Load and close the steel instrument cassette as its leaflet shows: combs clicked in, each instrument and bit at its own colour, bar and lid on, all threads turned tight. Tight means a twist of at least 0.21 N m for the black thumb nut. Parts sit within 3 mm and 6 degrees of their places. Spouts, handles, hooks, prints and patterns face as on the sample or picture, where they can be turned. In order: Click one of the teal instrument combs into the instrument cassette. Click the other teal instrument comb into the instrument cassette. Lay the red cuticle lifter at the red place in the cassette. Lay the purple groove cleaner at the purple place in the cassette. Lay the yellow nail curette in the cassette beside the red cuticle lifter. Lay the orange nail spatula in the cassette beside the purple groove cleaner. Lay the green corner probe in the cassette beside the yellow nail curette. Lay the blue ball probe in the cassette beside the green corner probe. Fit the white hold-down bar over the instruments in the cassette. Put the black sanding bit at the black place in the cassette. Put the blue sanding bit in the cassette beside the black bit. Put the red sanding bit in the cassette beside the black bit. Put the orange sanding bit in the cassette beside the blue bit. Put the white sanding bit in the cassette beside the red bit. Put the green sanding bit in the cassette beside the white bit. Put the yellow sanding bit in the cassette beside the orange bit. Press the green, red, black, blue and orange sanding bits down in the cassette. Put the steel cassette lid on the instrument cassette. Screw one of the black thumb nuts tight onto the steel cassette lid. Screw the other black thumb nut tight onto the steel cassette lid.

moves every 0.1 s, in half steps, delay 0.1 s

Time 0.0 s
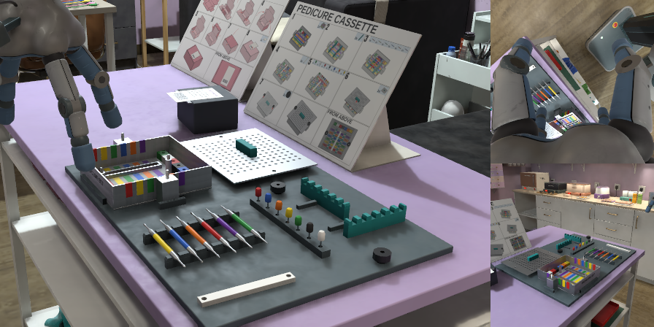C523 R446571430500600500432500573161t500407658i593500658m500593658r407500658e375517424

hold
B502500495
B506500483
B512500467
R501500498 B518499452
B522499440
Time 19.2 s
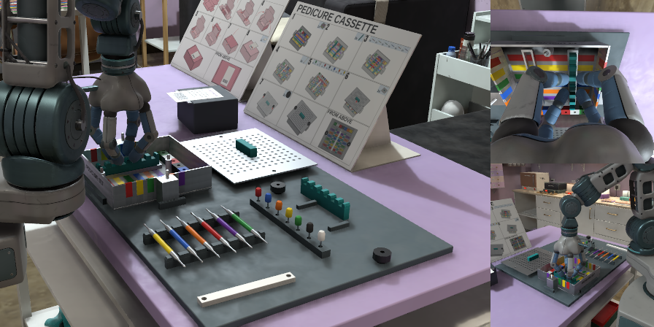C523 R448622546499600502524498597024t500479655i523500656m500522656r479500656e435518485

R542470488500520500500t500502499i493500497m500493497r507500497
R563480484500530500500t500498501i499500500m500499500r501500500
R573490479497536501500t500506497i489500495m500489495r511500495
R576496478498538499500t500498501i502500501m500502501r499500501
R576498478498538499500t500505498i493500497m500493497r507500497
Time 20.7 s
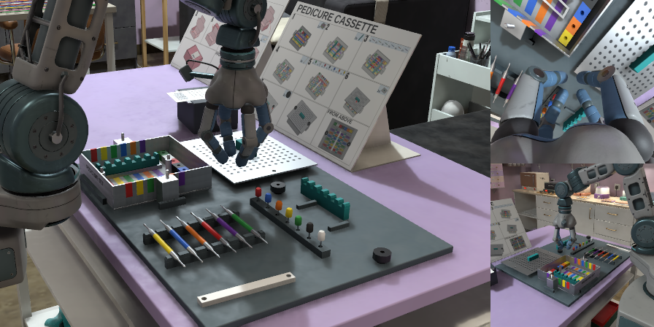C523 R505617530500600501594500534029t500476658i523500657m500524657r476500657e454523487

R575500480500538500500
R575500480498538499500
R576502478498538499500
R576502478501538498500
R575506480501536498500
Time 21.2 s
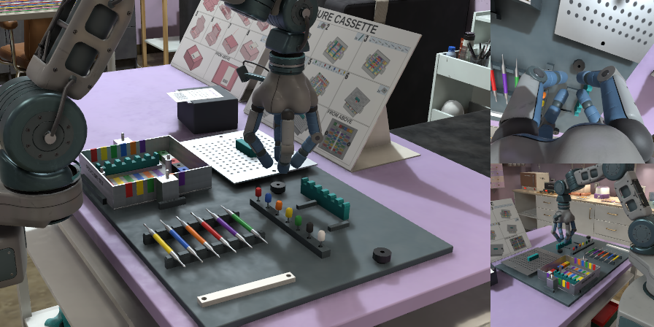C523 R525617524500600500600500499029t500476658i523500657m500524657r476500657e466529490

R567510482498532499500
R555514486498526499500
R538514490501518498500
R523512493501512498500
R512510496
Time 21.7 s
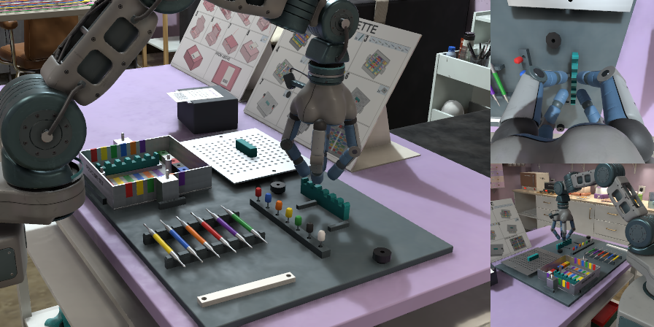C523 R538620520499600500598501478029t500476658i523500657m500524657r476500657e475535492

R507506500498502499500
hold
hold
hold
R497510501
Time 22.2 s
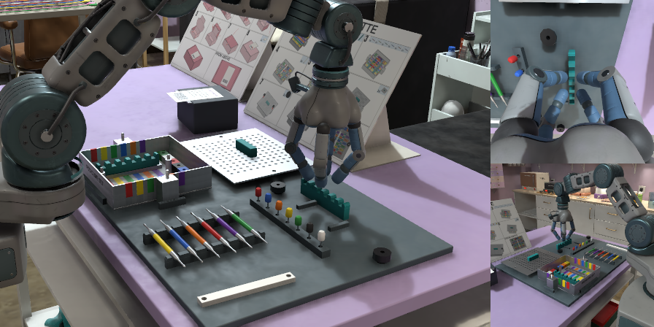C523 R539621520500600499597500477029t500476658i523500657m500524657r476500657e475536493

R497520501
R499526502e506512494
R500524500e506512494
R501518498e502506497
R500512500e503502499
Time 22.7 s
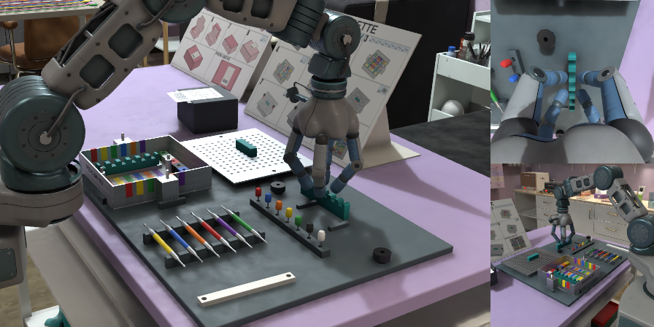C523 R539627521500600499597500477029t500476658i523500657m500524657r476500657e476538492

Re500500500
hold
R500500500
Rt500505500i495500500m500495500r505500500
hold
Rt500505500i495500500m500495500r505500500
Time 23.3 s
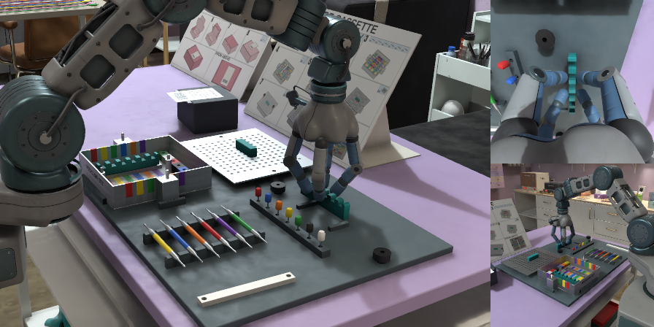C523 R538627521500600499597500477025t500478658i522500657m500522657r478500658e477538493

Rt500501500i501500500m500498500r501500500
Rt500513493i480500489m500480489r520500489
Rt500526484i462500474m500463474r537500474
Rt500533476i453500459m500453459r547500459
Ri455500461m500455461
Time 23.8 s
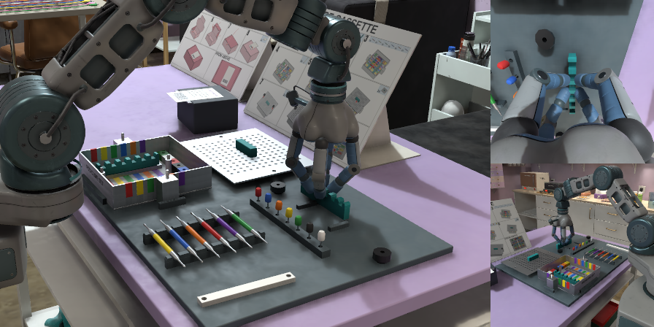C523 R538627521500600499597500477015t500484656i517500656m500517656r483500656e477538493

Rt500530478r544500461
Rt500530479
hold
hold
R500488500
R496474500502498501500
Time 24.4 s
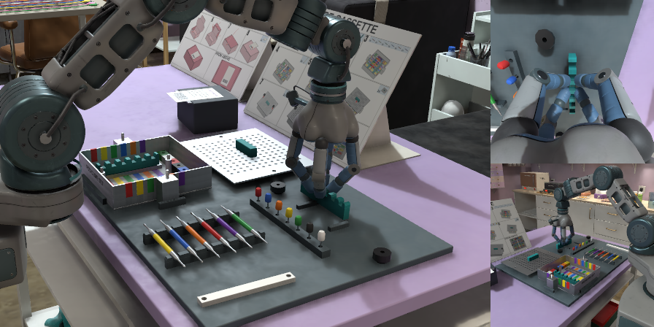C523 R539626521500600499597500477014t500484655i517500656m500517656r484500656e476538493

R482452503502490501500
R466438503500482500500
R448440506500472500500
R433456507500464500500
R428472508500460500500
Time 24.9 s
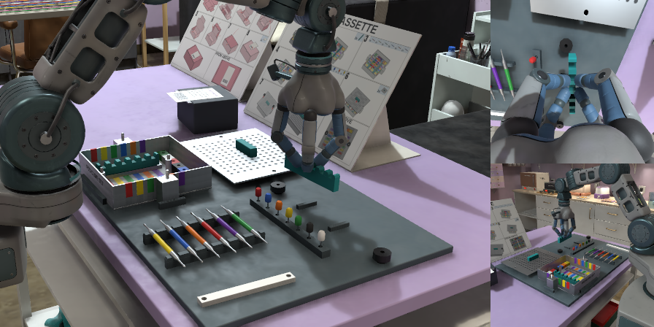C523 R528613522500600500600500497014t500484655i517500656m500517656r484500656e466529489

R428484508499460502500
R429494506499460502500
R429498506499460502500
R428498508500460500500
R428500508499460502500t500529480i455500461
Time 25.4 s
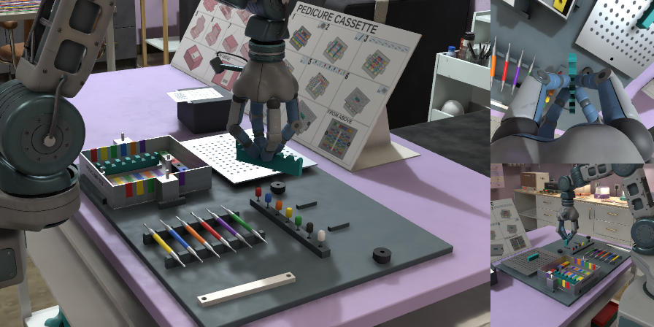C523 R509611524501600500594499533014t500484655i517500656m500517656r484500656e453522484

R429500509499460502500
R428500508499462502500
R428498508502462501500
R428498508502460501500
R429500506499460502500
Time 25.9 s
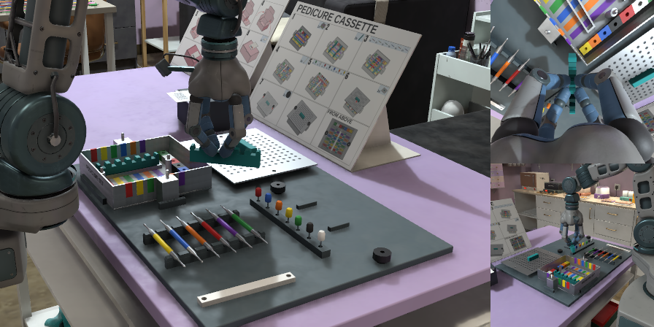C523 R490611526501600501576499565014t500484655i517500656m500517656r484500656e442519478

R429500509499460502500
R429502509499460502500
R428506508499460502500
R428514508499460502500
R430524507500462500500
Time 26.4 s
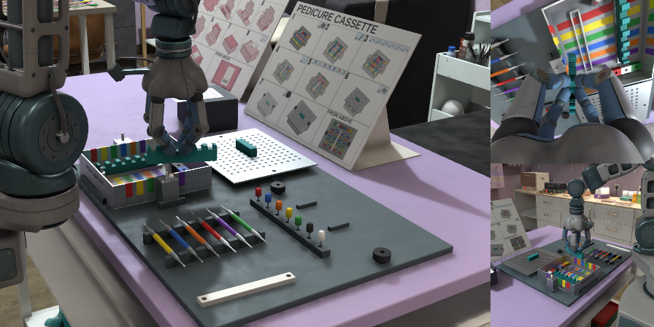C523 R471613528500600500547500588014t500484655i517500656m500517656r484500656e435517473

R438534507502466501500
R446538505501470503500
R462534505499478502500
R477528503500488500500
R488518500500494500500
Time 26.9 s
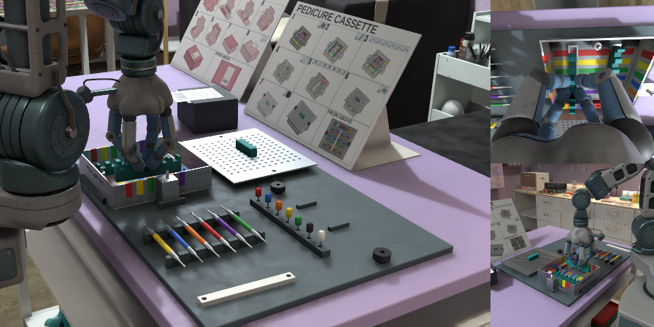C523 R458622529500600500526500597014t500484655i517500656m500517656r484500656e434517474

R493510500t500528481i455500460m501456460
R497504501
hold
hold
R500500500
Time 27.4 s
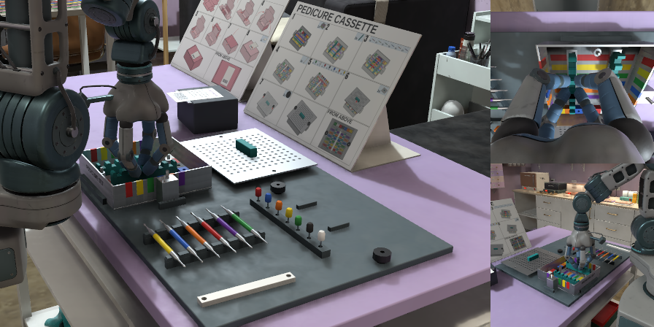C523 R458623529500600500525500597014t500484655i517500656m500517656r484500656e434517474

R500504500
R501508498503498499500
R501510498
R500512500
R500512500
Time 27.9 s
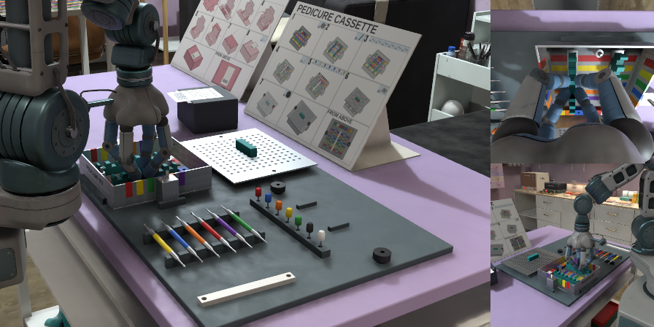C523 R458625529500600501524499597014t500484655i517500656m500517656r484500656e434517475

R500512500
R500510500
R500512500
R500516500
R500520500
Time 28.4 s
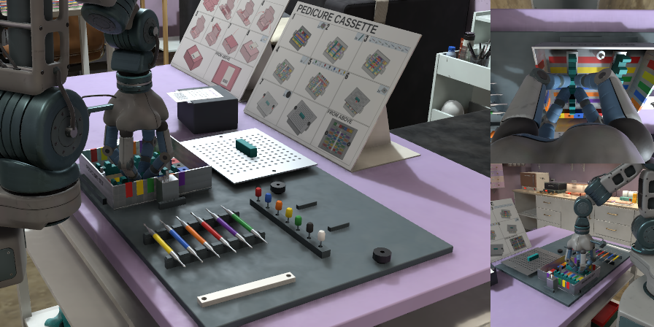C523 R458627529501600501524498597014t500484655i517500656m500517656r484500656e435517476

R500524500t500530478i456500461m500456462
R500528500
R500532500
R502500501500500500500
R502500501
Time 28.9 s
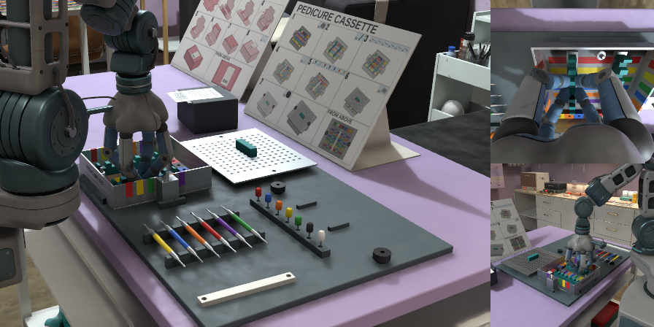C523 R458627529501600502524498597014t500484655i517500656m500517656r484500656e434517476

hold
hold
hold
hold
R501500503497500501500
R501498503
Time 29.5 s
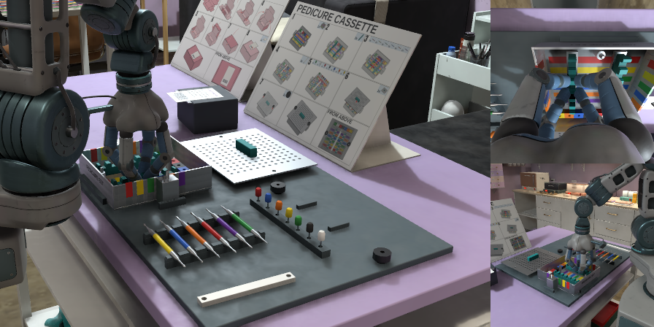C523 R458627529501600501524499597014t500484655i517500656m500517656r484500656e434517476

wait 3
Rt500516491i474500484m500475484r525500484
Rt500501500i501500500m500501500r501500500
Rt500498500i502500500m500502500r498500500
Rt500497500i503500500m500503500r497500500
Ri502500499m500502499r497500499
